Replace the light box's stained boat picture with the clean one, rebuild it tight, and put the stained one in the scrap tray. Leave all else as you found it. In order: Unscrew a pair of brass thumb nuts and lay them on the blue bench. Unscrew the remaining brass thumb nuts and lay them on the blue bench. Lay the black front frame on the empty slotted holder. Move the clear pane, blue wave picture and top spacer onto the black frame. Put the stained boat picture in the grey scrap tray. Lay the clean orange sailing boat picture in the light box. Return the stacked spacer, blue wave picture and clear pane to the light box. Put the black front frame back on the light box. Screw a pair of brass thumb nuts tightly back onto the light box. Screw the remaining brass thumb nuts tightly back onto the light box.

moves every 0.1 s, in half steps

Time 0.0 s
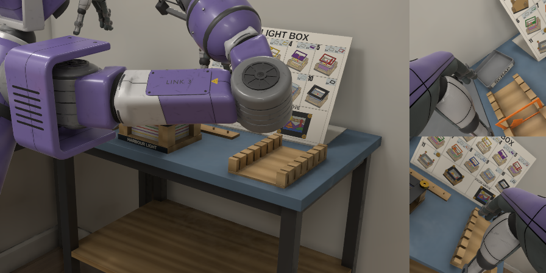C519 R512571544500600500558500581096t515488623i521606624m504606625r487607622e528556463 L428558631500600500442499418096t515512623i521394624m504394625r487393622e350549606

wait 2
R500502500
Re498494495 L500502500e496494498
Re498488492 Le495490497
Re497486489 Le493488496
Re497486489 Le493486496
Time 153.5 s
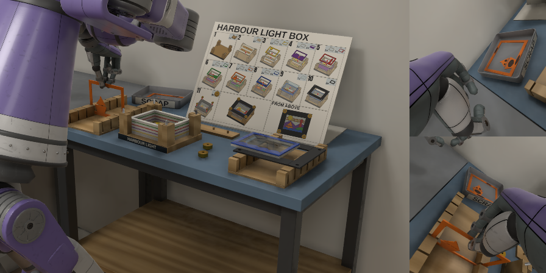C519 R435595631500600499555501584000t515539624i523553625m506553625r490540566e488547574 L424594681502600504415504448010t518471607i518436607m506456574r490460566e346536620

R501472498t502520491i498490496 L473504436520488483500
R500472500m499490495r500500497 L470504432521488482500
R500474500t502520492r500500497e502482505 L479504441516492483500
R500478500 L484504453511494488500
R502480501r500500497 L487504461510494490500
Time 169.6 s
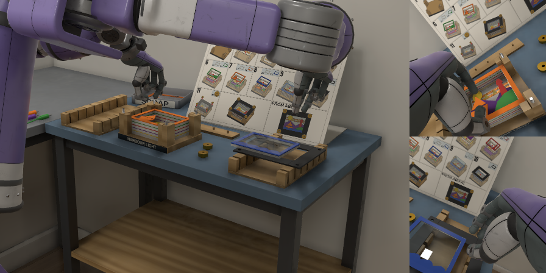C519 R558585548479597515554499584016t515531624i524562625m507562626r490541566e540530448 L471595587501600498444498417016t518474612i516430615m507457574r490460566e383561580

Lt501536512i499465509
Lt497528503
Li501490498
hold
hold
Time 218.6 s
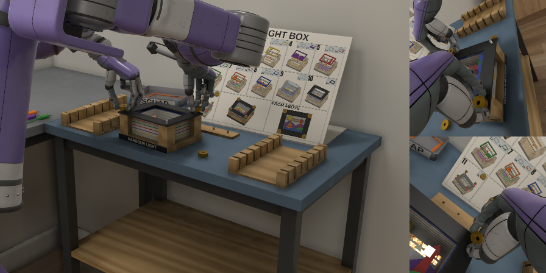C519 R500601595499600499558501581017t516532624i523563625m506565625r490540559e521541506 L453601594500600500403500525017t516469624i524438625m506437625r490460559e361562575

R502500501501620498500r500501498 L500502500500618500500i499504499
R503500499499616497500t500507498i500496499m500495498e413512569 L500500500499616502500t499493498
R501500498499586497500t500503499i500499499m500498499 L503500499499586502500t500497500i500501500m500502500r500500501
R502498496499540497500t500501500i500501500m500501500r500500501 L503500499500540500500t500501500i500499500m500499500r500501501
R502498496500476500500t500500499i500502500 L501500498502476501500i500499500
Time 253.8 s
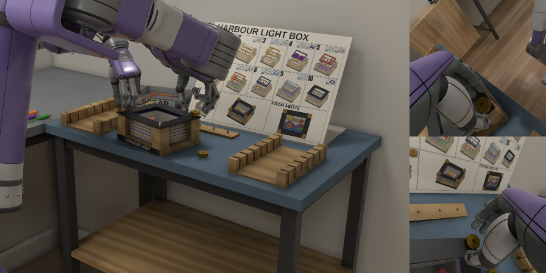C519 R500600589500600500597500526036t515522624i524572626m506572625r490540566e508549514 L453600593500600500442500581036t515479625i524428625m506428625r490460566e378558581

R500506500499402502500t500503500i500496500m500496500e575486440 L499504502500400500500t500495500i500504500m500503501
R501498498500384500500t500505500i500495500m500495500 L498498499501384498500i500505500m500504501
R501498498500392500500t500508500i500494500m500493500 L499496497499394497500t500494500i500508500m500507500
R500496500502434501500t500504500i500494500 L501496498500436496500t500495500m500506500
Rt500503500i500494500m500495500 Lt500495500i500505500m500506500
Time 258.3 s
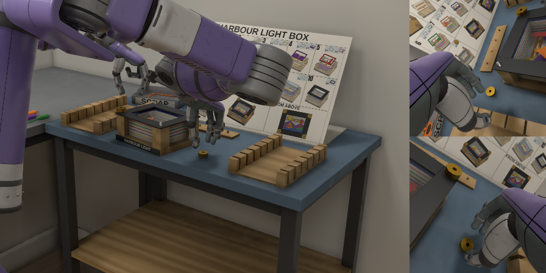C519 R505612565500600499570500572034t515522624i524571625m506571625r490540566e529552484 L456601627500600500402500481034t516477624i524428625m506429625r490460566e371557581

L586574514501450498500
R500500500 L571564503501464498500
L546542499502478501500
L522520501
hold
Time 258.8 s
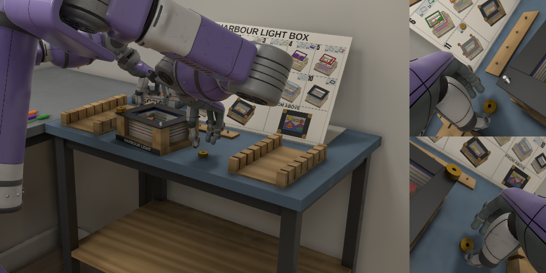C519 R505612565500600499570500571034t515522624i524571625m506571625r490540566e529552484 L468612628500600500409500459034t516477624i524428625m506429625r490460566e384563579

hold
hold
R498510499 L504508497
R499518497 L505516496
R499526497 L506524494
R499528497 L505524496
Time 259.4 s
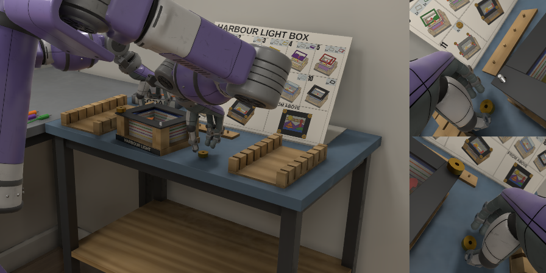C519 R505615564500600499570500571034t515522624i524571625m506571625r490540566e528554484 L469615627500600500409500459034t516477624i524428625m506429625r490460566e385564578

R498526499 L501526498
R500520500t500502500i500498500m500497500 L500524500t499498500i500503500m500502500
R500512500t500508500i500493500m500492500 L500516500t499492500i500509500m500507500
Rt500512500i500489500m500488500 Lt500489500i500512500m500511500
Rt500511500i500489500m500489500 Lt500489500i500512500m500511500
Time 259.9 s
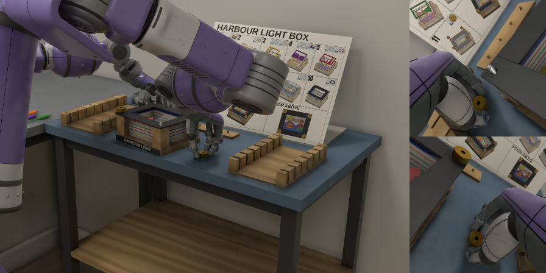C519 R505619564500600499570500571021t515528624i524565625m506564625r490540566e527556484 L469620627500600500409500459021t515471624i524436626m506435625r490460566e386565577

Rt500504500i500495500m500495500 Lt500497500i500506500m500501500
Rt501503499i499500500m500500499 Lt500498499i499501499m500500499
Rt501508497i499498499m500498498r500501498 Lt501493497i499502498m500502498r500499498
Rt501512496i499496498m500496497r500500497 Lt501488496i499504498m500505498r500500497
R501500498 L502498501t501492498i499503499m500503499
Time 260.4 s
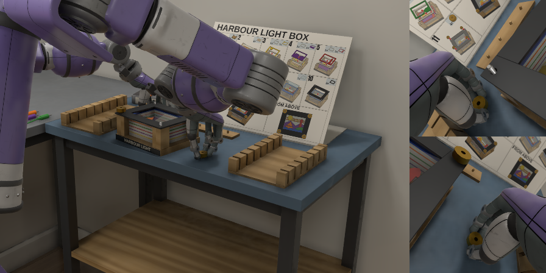C519 R505619564500600499570500571017t515530624i524563626m506562625r490541564e527556484 L469620627500600500409500459017t515470624i524438625m506436625r490460564e386565577

R500490500t501512497i499493498m500494498r500500497 L502488501i499504499m500504499r500500497
R500474500500498500500t501511497r500500497 L501472498501496498500r500500497
R497444501502492501500e517470498 L501444494501482498500
R493420501500482500500r500500497e524456497 L503420486500468500500r500500497
R487406502500466500500e530446491 L504400480500450500500t501492498
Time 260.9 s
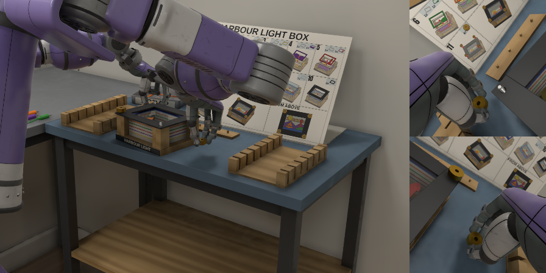C519 R504609564500600500565500576017t515531624i524563625m507561625r490540560e530550483 L470609626500600501415501448017t515470624i524439625m506437625r490460560e384564578

R481406501499450502500e529442484 L507392474498438499500t501490497i499505498m500504498r500499497
R478428502499440502500r500501498e526450477 L508406472498432499500m500505498
R476454503500434500500e521460477 L509428471500430500500r500499498
R474478502500432500500e515470481 L506470472499430502500r500499499
R474482502499432502500r500501499e512472486 L508498472497430501500
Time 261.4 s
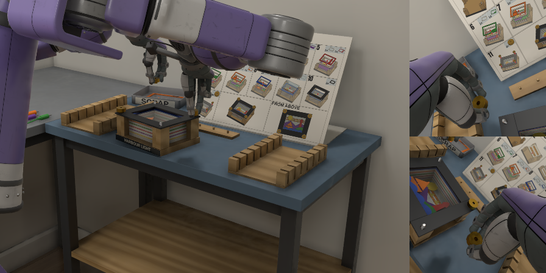C519 R498593565501600499516500599017t515531624i524563625m507561625r490541557e536538478 L471588619501600501460501408017t515470624i524439625m506437625r490459557e391564578

R474490502499432502500e508474493 L508528472497432501500r500499499
R475494500499430502500e506478501 L508544472499434502500
R476496503502432501500r500501499e502480508 L506538480501450503500
R476500503502432501500 L503528486499468502500
R474498502500430500500 L501512494500484500500
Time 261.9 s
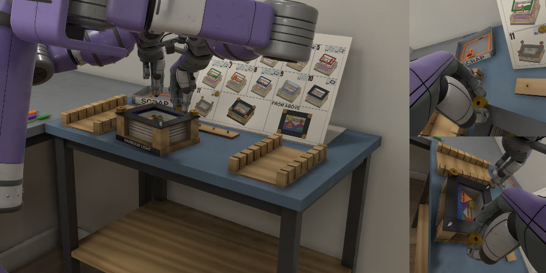C519 R491591565500600500455500589017t515531624i524563625m507561625r490543556e537533479 L473596613500600500509500400017t515470624i524439625m506437625r490458556e404568571

R474502502499432502500
R472502501499430502500
R472504501499430502500
R472502501500430500500
R474506502500430500500
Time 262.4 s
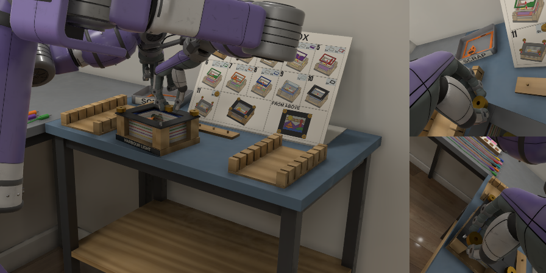C519 R484591566500600499411500545017t515531624i524563625m507561625r490543556e533535490 L473596613500600500511500401017t515470624i524439625m506437625r490458556e404568571

R475514500500432500500
R477520501500436500500e466510555
R481520501500450500500
R488518501500468500500
R496510500500486500500
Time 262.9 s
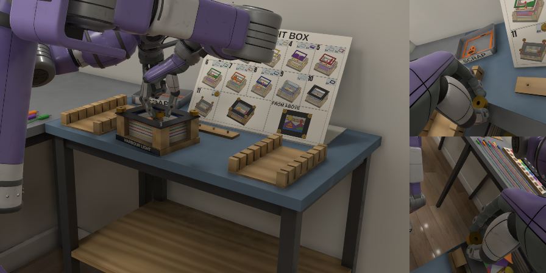C519 R479596566500600499400500498017t515531624i524563625m507561625r490543556e525539502 L473596613500600500511500401017t515470624i524439625m506437625r490458556e404569571

R498504499
hold
hold
R501504503 L497504501
R502508508 L496508503
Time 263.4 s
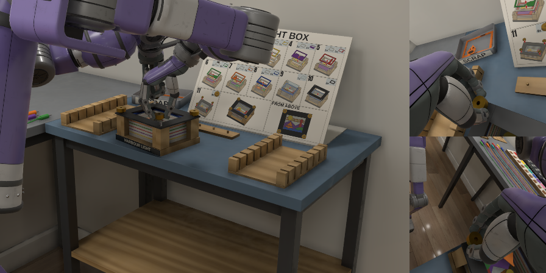C519 R479597567500600499400500496017t515531624i524563625m507561625r490543556e525539503 L472597613500600500511500401017t515470624i524439625m506437625r490458556e404569571

R502512510 L495510504
R502510510 L495510504t500490498r500499500
L496506503
hold
R500500500501498498500
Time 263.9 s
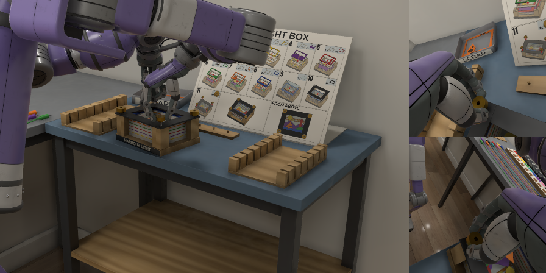C519 R479598568500600499400500496017t515531624i524563625m507561625r490543556e523540504 L472598613500600500511500401017t515470624i524439625m506437625r490457556e403569571

hold
R500500500500500500500
R500502500
R501504498 L499502502
R500506500 L499506502
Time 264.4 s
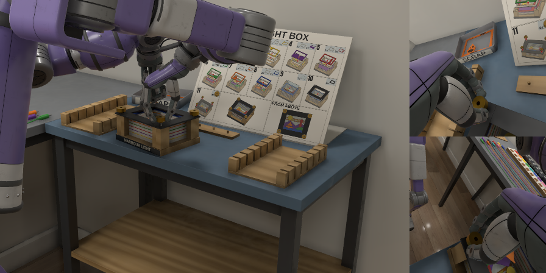C519 R479599568500600499400500496017t515531624i524563625m507561625r490543556e523540504 L472599614500600500511500401017t515470624i524439625m506437625r490457556e403569571

R500506500 L500508500
R500508500 L500508500
R500508500500508500500 L502508501500508500500
R500506500500550500500 L500504500500550500500
R501504498501592498500e547492432 L499500497500592500500
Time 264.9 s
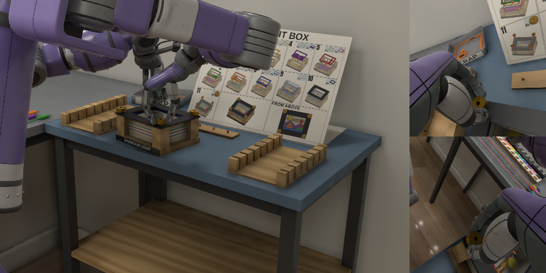C519 R479600568501600499402501519016t515530624i524562625m507561625r490543556e525541501 L472600614500600500487500401017t515469624i523439625m506436625r490457556e399570571

R501502498501602498500 L499500497500602500500t500490497i500503500m500506498
R501502498500596500500 L499500497500596500500
R501502498501590503500e519514451 L498500499500590500500
R498502499502588501500e500556453 L500502500500588500500
R498504499500590500500e485580460 L500502500500590500500
